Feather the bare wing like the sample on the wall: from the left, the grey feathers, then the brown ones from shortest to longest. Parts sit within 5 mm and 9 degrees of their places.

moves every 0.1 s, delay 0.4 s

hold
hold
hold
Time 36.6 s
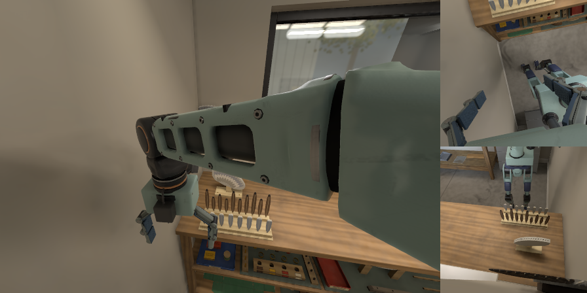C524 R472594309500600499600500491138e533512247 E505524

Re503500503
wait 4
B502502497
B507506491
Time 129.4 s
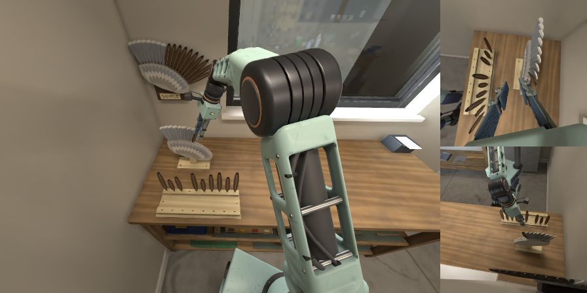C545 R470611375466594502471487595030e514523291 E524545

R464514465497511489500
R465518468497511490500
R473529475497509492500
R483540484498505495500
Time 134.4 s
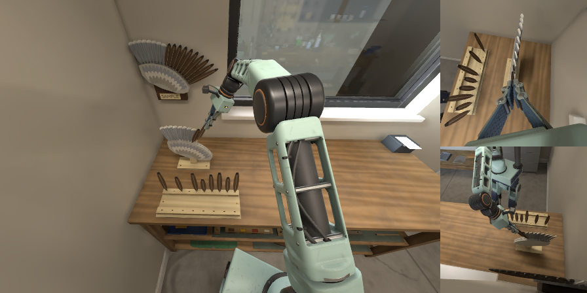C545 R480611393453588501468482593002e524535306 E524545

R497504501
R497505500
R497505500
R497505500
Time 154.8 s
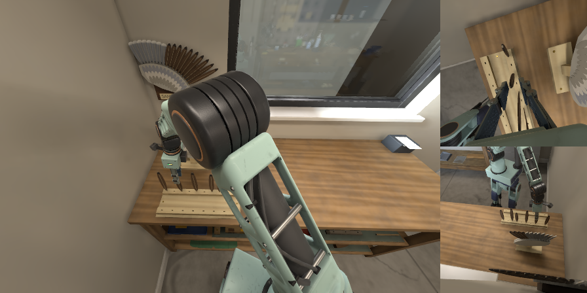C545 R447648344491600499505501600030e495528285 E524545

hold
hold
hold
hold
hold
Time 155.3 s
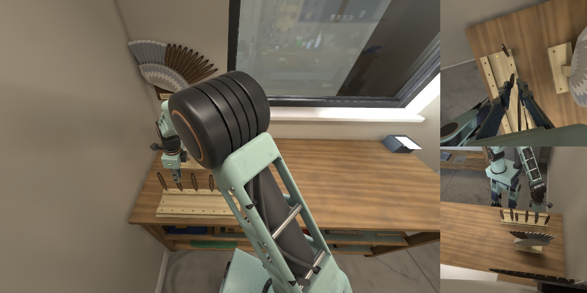C545 R447648344491600499505501600013e495528285 E524545

hold
R500495500
R500487500
R501478505e502494493
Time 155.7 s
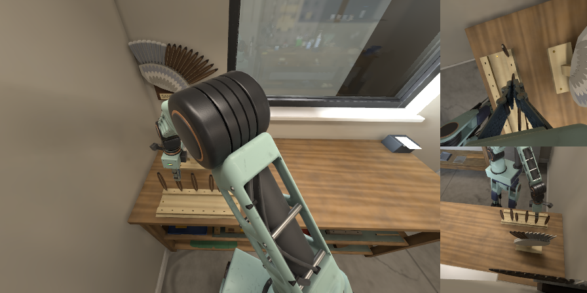C545 R447648344491600499505501600002e495528285 E524545

R501470512
R502466522
R506466531500499501500
R514471534501497504500
R527479532502495509500
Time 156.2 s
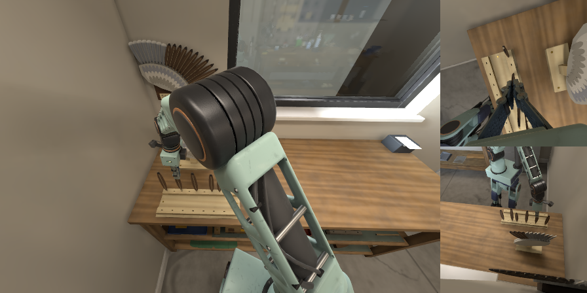C545 R447643345491600499505501600002e496526284 E524545

R537485527503493513500
R542489522504492514500
R542492520504492514500
R542493520504492515500
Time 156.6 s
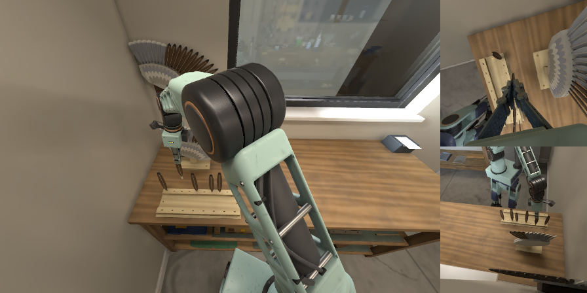C545 R450629356488599500502501600002e500526286 E524545

R543493521503492515500e536500511
R544493520503492515500e534504514
R542493520504491514500
R543494520504491515500
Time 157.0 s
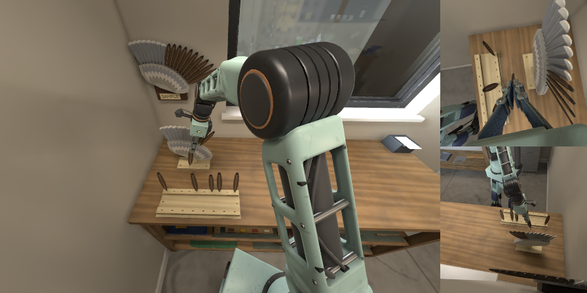C545 R467623367469595503492495600002e517521290 E524545

R542493521504492515500
R541493522503492515500
R529494524503493512500
R511496529502495509500
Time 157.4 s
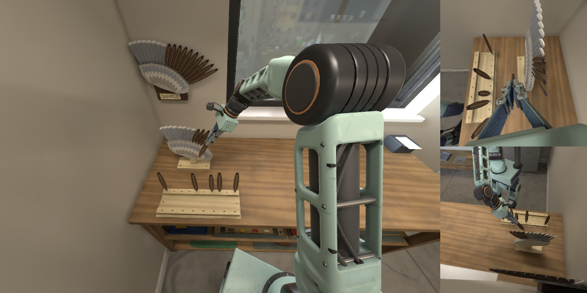C545 R486620375448585503482486597002e533523295 E524545

R496500526501497505500
R489505516501499502500
R490505506
hold
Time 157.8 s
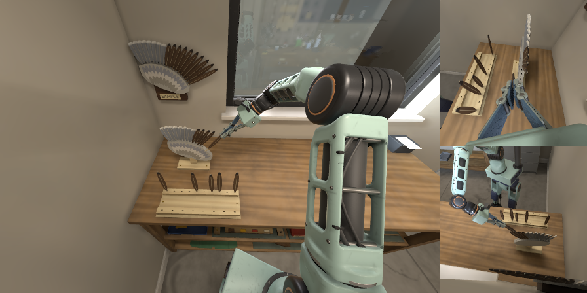C545 R502617385431572500474476594002e547532304 E524545

hold
hold
R499501500
R497502500
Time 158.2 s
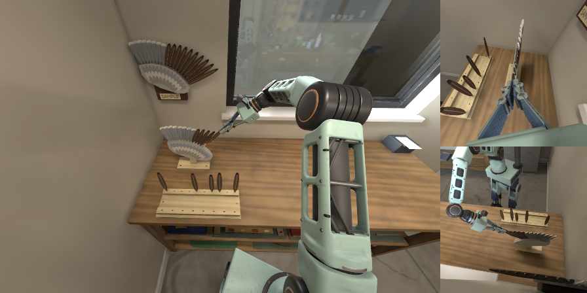C545 R500618393428569498473474593002e548540311 E524545

R496503500
R497504500
R497505500
R496505501
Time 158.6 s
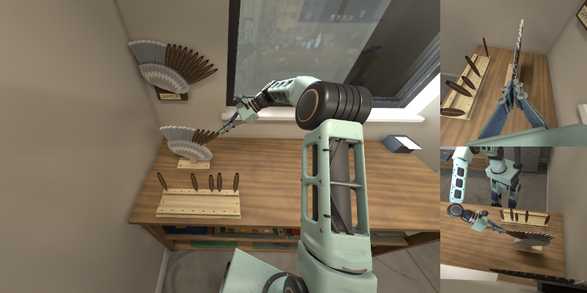C545 R499618393428569499473474593002e548540311 E524545

hold
hold
hold
R494506500
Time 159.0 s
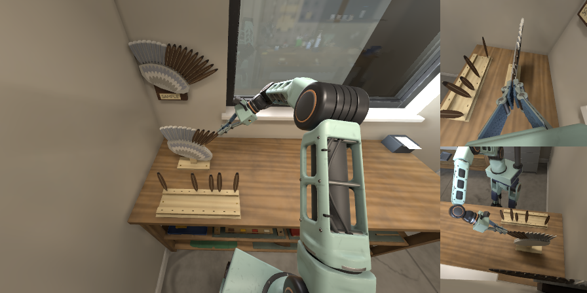C545 R498620393428569499473474593002e548540311 E524545

R489512500
R490511500
R495506500500501500524
hold
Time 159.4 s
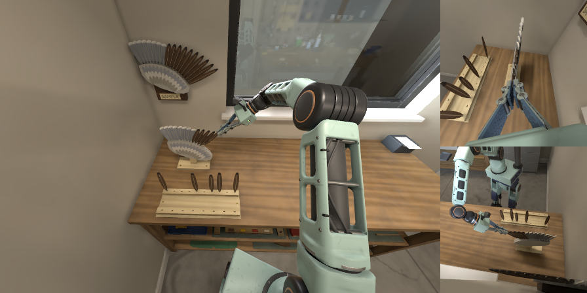C545 R497620393428569499473474593002e547541312 E524545

R498502500
hold
hold
hold
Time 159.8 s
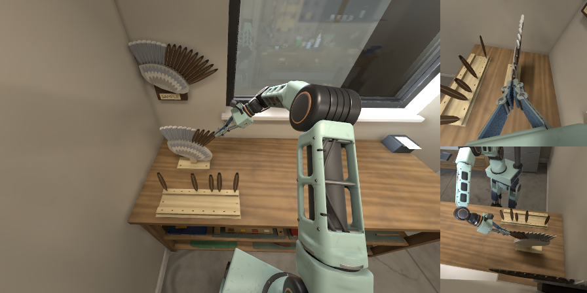C545 R494624393428569499474474593006e546542313 E524545

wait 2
R508494500
R515488499
R520483489e504486489
R519483477500500499500
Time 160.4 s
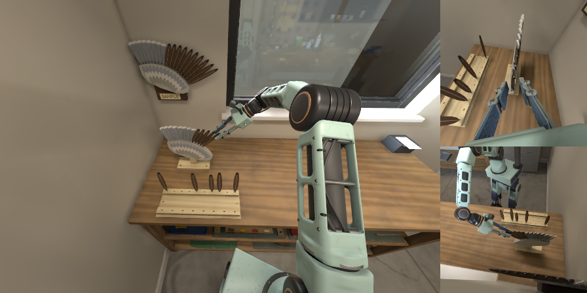C545 R494624393428569499474474593030e546542313 E524545

R509490463499502496500
R498498455498504492500
R490502456497506488500
R488503464496507485500
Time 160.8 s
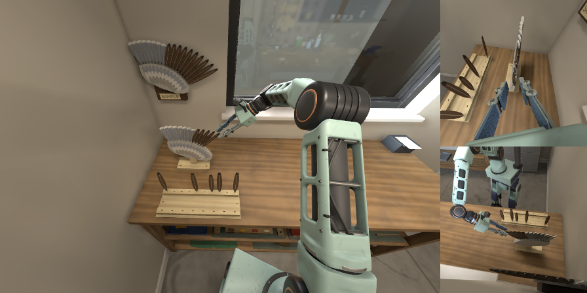C545 R499620391428569499474474593030e548538310 E524545

R489504470495508484500
R489504472495508483500
R488504472496508483500
R488503473496508484500
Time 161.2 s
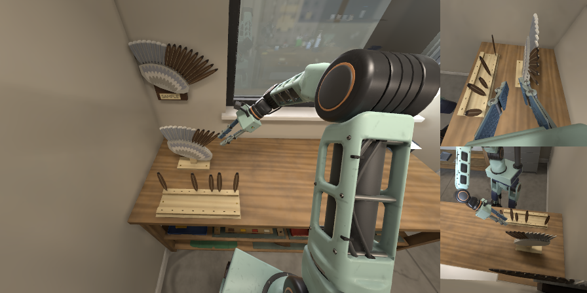C545 R499618374435576502478478595030e544523295 E524545

R489504473495509484500
R489505473495509484500
R488508473496508484500
R489513474496508485500
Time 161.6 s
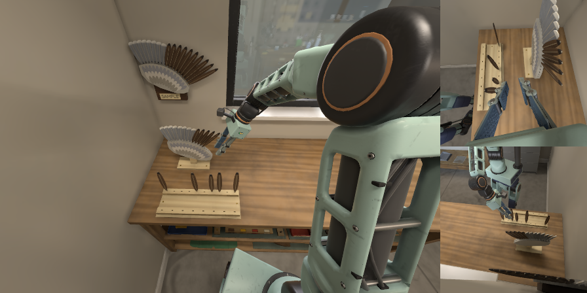C545 R494620361456590504486489598030e534514282 E524545

R491526481497506489500
R495538488498504493500
R498540494
R499536497499501499500e487511516
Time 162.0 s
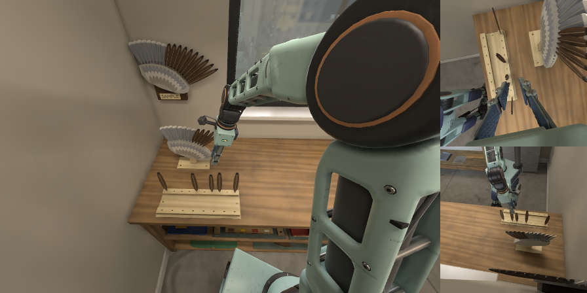C545 R490622349479598502497498600030e526511274 E524545

R500527500
R500521500
R500511500
R500503500
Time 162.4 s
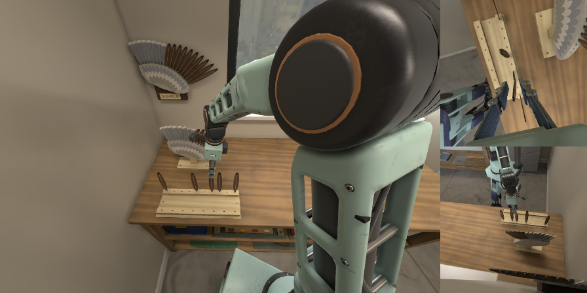C545 R487636343491600499504501600030e520514278 E524545

hold
hold
R500500500500500500470
hold
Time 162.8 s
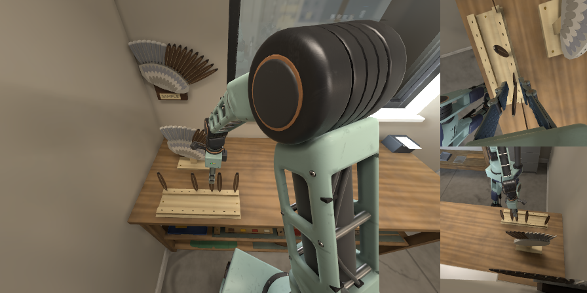C545 R487646343492600499505501600030e516517282 E524545

hold
hold
hold
hold
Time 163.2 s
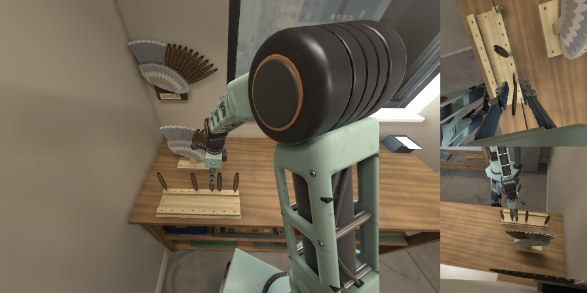C545 R487646343491600499505501600024e517517283 E524545

R500498500
R500491500
R500482501
R501473509
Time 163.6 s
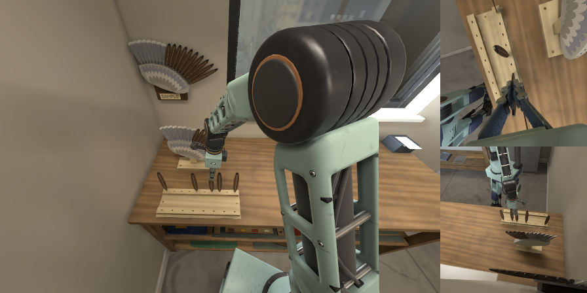C545 R487646343491600499504501600002e517517283 E524545

R501467518
R504466528500499502500
R507469536501497504500
R512478535502495509500
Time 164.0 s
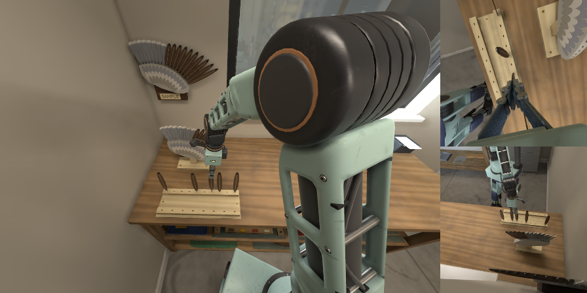C545 R487640343491600499504501600002e517516281 E524545

R516487531504494514500
R518493524504493516500
R518496521504492516500
R518498521504492516500
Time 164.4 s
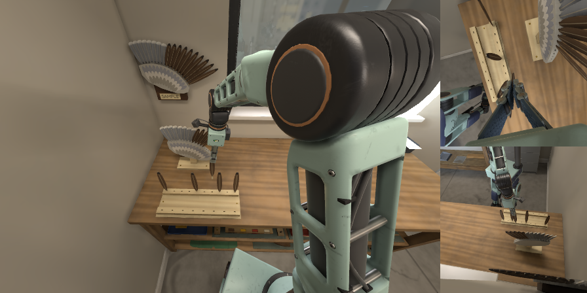C545 R489626356487599500501500600002e521515281 E524545

R518498520504493515500e523509515
R518497519504493515500
R517497519504492516500
R517498520504492516500
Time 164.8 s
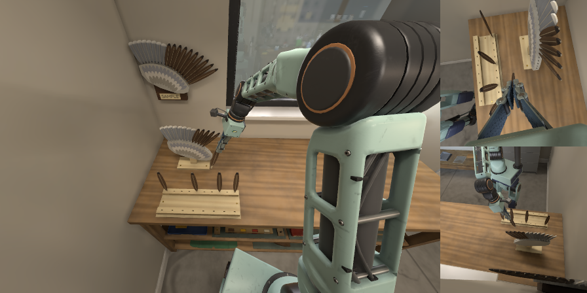C545 R497623367464593503491494599002e531517287 E524545

R517498520504493515500
R516498521504493515500
R512497522504493515500
R503497526503495512500
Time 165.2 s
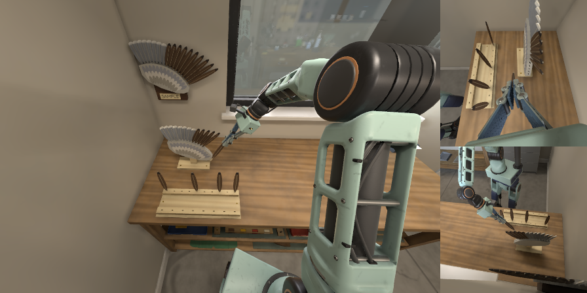C545 R504622375443582503482485597002e542522294 E524545

R493498528502497508500
R488502521
R488504510501500501500
R493503503
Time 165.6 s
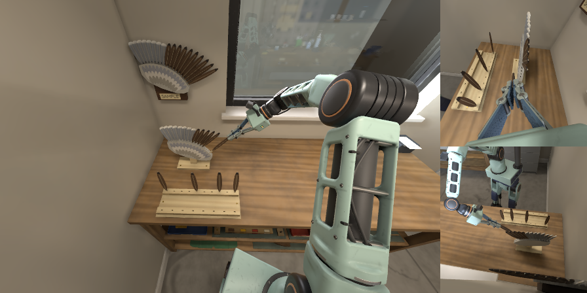C545 R510620385427568500476474594002e554533304 E524545

hold
hold
hold
R499500500
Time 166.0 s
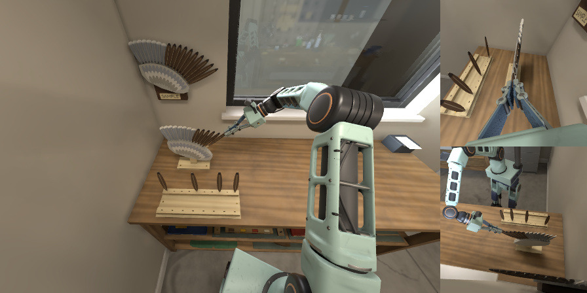C545 R506621392423564499475472593002e556543311 E524545

R497501500
R496502500
R496503500
R496504500
R496505500
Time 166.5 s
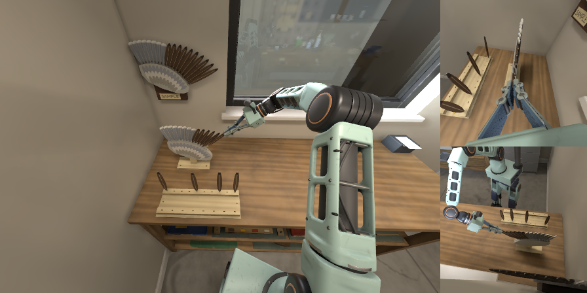C545 R506621392423564500476471593002e556543312 E524545

hold
hold
hold
R494506500
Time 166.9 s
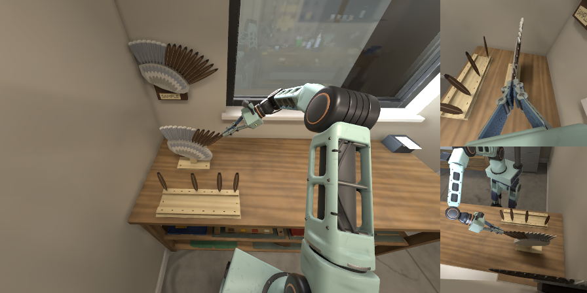C545 R504623392423564499475471593002e555543312 E524545

R488511501
R489510501
R494506500500501501524
hold
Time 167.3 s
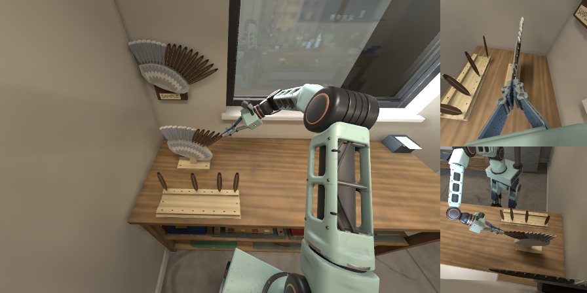C545 R504623392423564499476471593002e555543312 E524545

R498501500500500500500
hold
hold
hold
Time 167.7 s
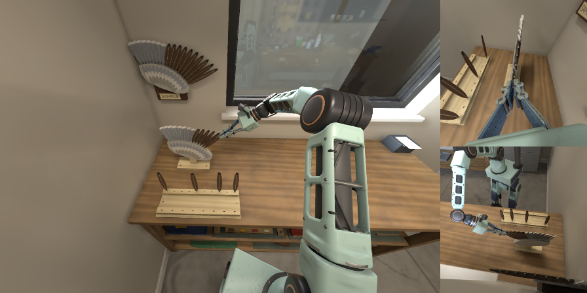C545 R500627393423563500476471593008e554545313 E524545

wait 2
R507495501
R515490499e502495497
R521486490
R520485479
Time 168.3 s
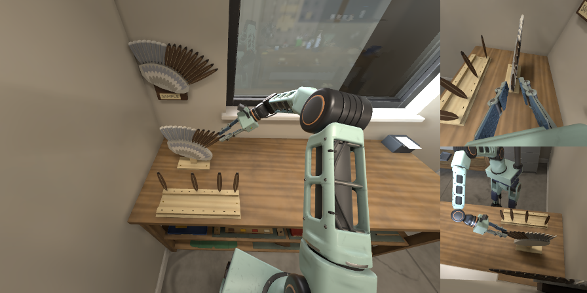C545 R500627393423564500476472593030e554545313 E524545

R506490467500501498500
R486496460499502495500
R468500464497504491500
R458501472496505488500
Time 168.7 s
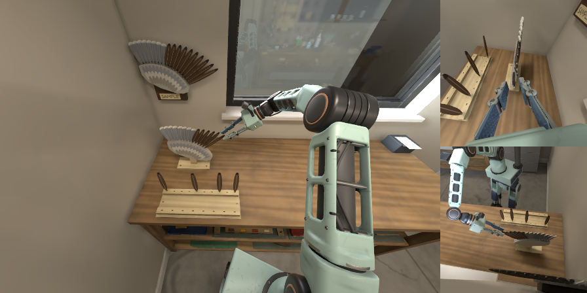C545 R505623391423564500476471593030e555542311 E524545

R453501478496505487500
R452500479497506486500
R452500480497506486500
R453500480496506487500
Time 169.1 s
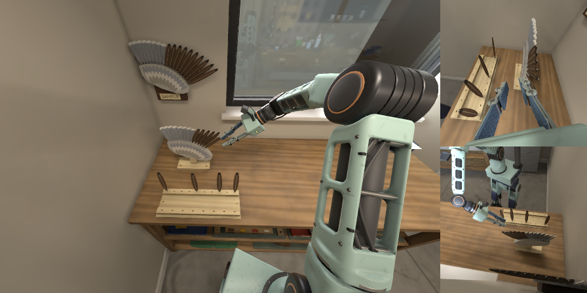C545 R501621376427569502478474594030e551528299 E524545

R452501480496507487500
R452501480497507487500
R452500480497506487500e460501488
R452500481497507487500
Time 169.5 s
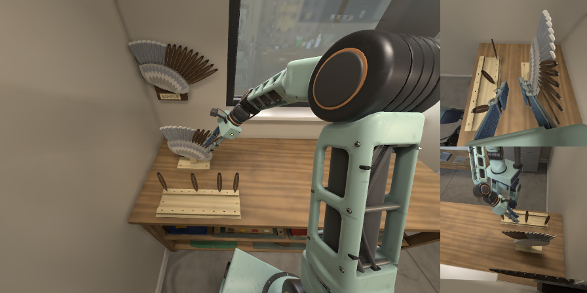C545 R480621367443582504483483597030e536519290 E524545

R451501480497507487500
R452502479497507487500
R453503480496507487500
R456507481497506488500
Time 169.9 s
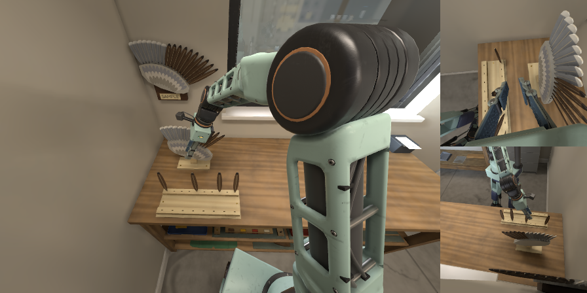C545 R459622358461592504490492599030e520517285 E524545

R465521484498505490500
R477534490498503494500
R489537496499502498500
R496534499
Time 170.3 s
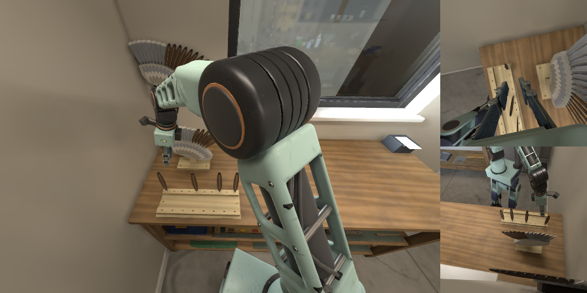C545 R438622350481598501499498600030e502523283 E524545

R500526499
R501519500
R501510500
R500504500
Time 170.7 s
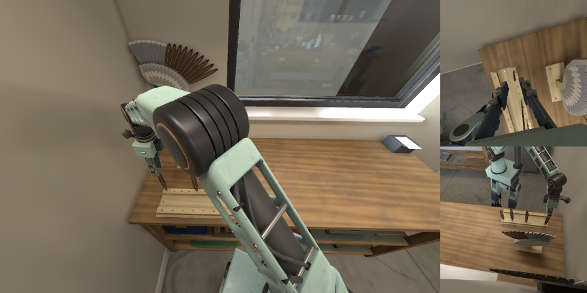C545 R427634345492600499504501600030e489532286 E524545

hold
hold
R500500500500500500470
hold
